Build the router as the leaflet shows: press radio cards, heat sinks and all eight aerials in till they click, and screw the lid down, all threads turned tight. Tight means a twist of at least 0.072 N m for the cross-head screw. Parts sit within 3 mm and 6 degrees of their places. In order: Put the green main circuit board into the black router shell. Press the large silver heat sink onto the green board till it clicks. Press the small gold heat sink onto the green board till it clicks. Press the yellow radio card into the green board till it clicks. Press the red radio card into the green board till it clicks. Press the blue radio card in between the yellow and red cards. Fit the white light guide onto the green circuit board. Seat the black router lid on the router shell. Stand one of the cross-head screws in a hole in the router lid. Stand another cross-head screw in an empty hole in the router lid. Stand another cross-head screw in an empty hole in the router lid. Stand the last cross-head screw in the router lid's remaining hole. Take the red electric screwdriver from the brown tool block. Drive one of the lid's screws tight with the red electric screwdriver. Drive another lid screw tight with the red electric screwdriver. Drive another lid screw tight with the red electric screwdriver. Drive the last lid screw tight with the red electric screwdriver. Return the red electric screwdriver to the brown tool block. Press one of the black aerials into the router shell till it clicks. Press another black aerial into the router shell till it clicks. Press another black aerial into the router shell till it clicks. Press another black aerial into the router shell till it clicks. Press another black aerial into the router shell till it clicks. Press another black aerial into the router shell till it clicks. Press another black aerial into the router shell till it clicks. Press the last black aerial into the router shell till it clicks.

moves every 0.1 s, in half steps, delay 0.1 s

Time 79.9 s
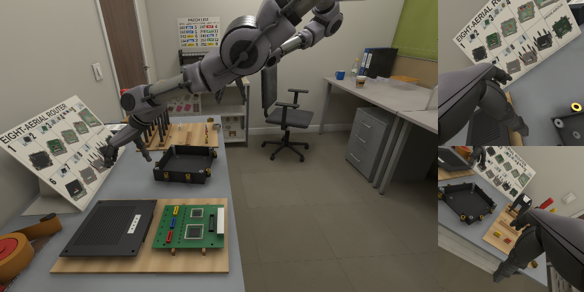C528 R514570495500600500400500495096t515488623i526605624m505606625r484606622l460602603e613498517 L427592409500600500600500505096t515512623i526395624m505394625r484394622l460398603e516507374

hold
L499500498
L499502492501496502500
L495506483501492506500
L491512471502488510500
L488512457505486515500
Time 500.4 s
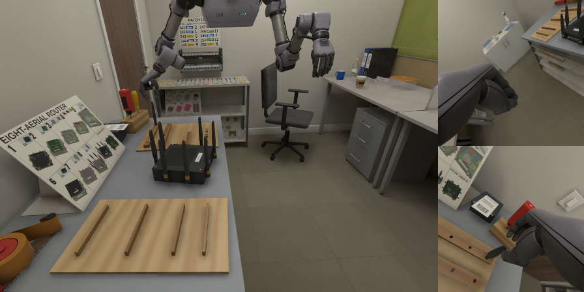C528 R411579541500600500400500495031t515524624i523570625m505570625r489540566l473538559e419529622 L602546499500600499510501599000t514462624i520452625m505451625r489449622l471448609e593546586

R500562500t500509498i500497499m500496499r500500498l500500499
R500568500t500502500i500498500m500498500r500500501l500499500
R500564500t500504500m500498500r500499500
R501548502t501512497i500494499m500494498r500500498l500500498
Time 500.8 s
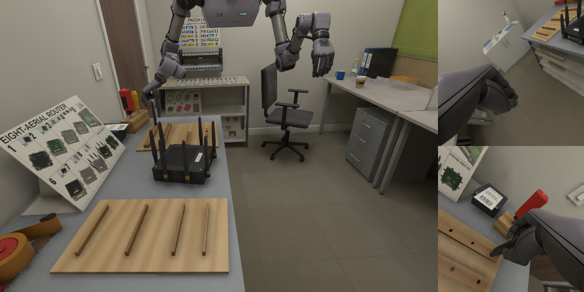C528 R411593541500600500400500495023t515529623i522567625m505567625r489540566l473537559e428534623 L603546499500600499510501599000t514462624i521452625m505451625r489449622l471448609e593546586

R500532500500500500500t500500501i500500501m500498501r500501500l500501500
R500516500t500500501i500497501m500497501r500500501l500500501
Rt499498502i500498501m500498502r500500502
Rt500502501i499494500m500495500
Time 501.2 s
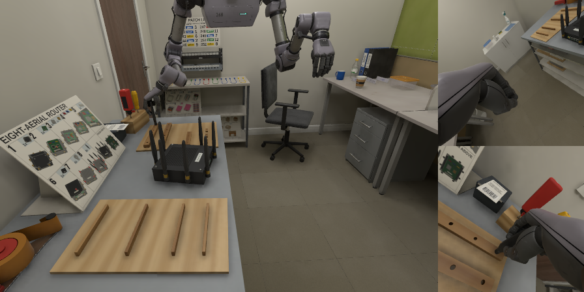C528 R411599541500600500400500495018t515532624i522565626m505564625r489540566l473537559e430535622 L603546499500600499510501599000t514462624i521452625m505451625r489449622l471448609e593546586

Rt500504500i499494500m500494500
Rt500505500i499494500m500494500
Rt500505500i499494500m500495500
Rt500504499i500497499m500498499
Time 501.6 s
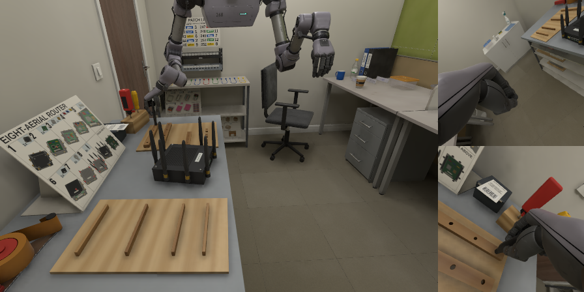C528 R411599541500600500400500495008t515535625i521559626m505558626r489540566l473537560e430535622 L603546499500600499510501599000t514462624i521452625m505451625r489449622l471448609e593546586

Rt502518493i499491496m500492495r500500498l500501498
Rt504531485i499485493m500487492r500500497l500500497
R500498500t505535482i499482492m500484491
R500484500r500500497l500500498
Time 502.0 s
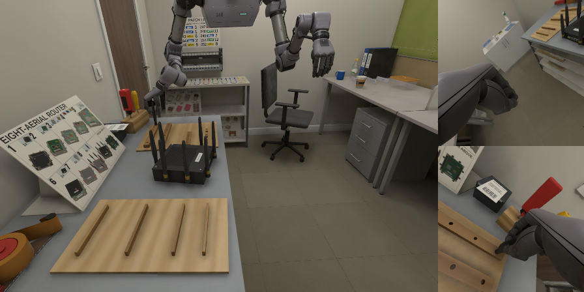C528 R411599541500600500400500495005t515537624i521558625m505557625r489540564l473538558e430535623 L603546499500600499510501599000t514462624i521452625m505451625r489449622l471448609e593546586

R500470500i498480491m500483491r500500497l500500498
R500466500l500500498
R500470500r500500497l500500498
R500482500
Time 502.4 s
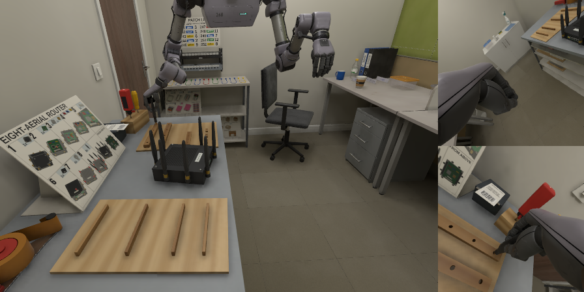C528 R411593541500600500400500495005t515538624i521557625m505557625r489540561l473537555e427533623 L603546499500600499510501599000t514462624i521452625m505451625r489449622l471448609e593546586

Rr500501497l500501498
hold
hold
R514496485500486500500r500501498l500501498
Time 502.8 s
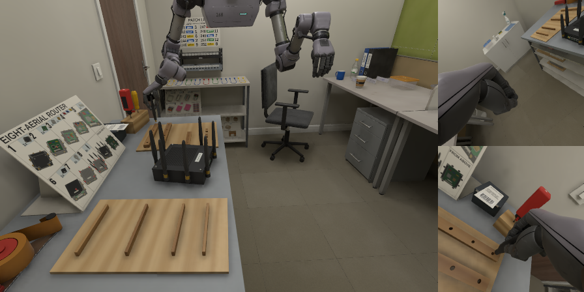C528 R411591541500600500400500495005t515538624i521557625m505557625r488541558l473538553e427533623 L603546499500600499510501599000t514462624i521452625m505451625r489449622l471448609e593546586

R530494471500470500500
R549496463500450500500
R561498457500430500500
R566496445498422501500r500501500l500501499
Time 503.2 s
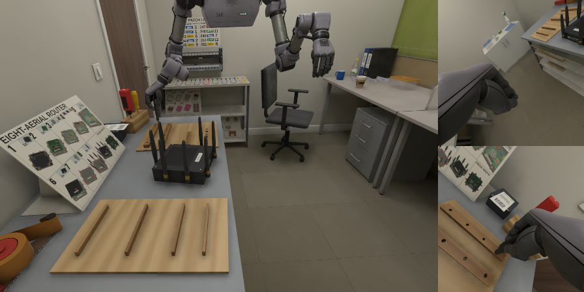C528 R419590534500600501406500466005t515538624i521557625m505557625r488542556l472539551e436536625 L603546499500600499510501599000t514462624i520452625m505451625r489449622l471448609e593546586

R568494431497418499500
R572492417497414499500
R567490410497414499500
R562488406497414499500
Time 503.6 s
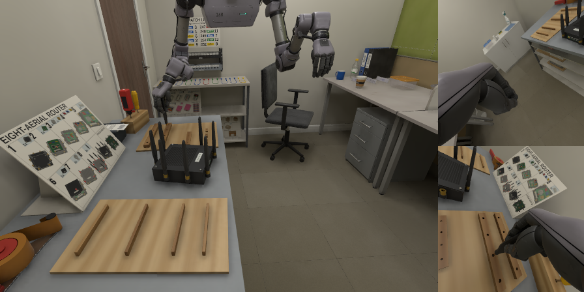C528 R434589518499600500444500417004t515538624i521557625m505557625r488543556l472540550e442541619 L603546499500600499510501599000t514462624i521452625m505451625r489449622l471448609e593546586

R555486404497416499500 Li500498500
R552488403499414498500
R549488406499412498500
R541488415499414496500
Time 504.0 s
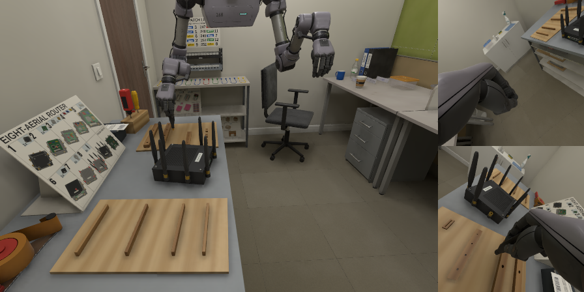C528 R446587497499600500506500400004t515538624i521557625m505557625r488543556l472540550e436545600 L603546499500600499510501599000t514462624i521452625m505451625r489449622l471448609e592546586

R537490420499414496500
R534492425499414498500
R532494431499414498500
R526496439501416497500
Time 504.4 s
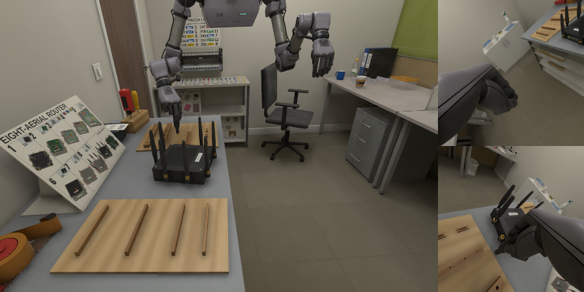C528 R455585480500600499565499424004t515538624i521557625m505557625r488543556l472540550e431544575 L603546499500600499510501599000t514462624i521452625m505451625r489449622l471448609e592546586

R524498446501416497500
R521500455501424496500
R517502467501438497500
R509506482500460500500
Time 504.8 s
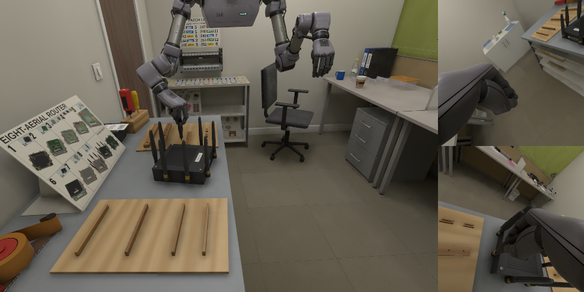C528 R460585469502600500596498474004t515538624i521557625m505557625r488543556l472540550e438539551 L603546499500600499510501599000t514462624i521452625m505451625r489449622l471448609e592546586

R504510492500480500500
R500510500
hold
hold
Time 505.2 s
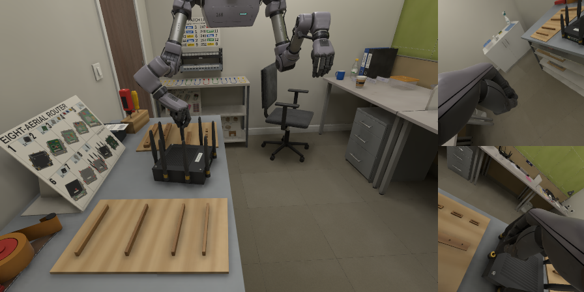C528 R461587468502600500599498488004t515538624i521557625m505557625r488543556l472540550e440538547 L603546499500600499510501599000t514462624i521452625m505451625r489449622l471448609e593546586

R500500500500500500500
hold
R500502500
R500512500
R500524500
R500526500
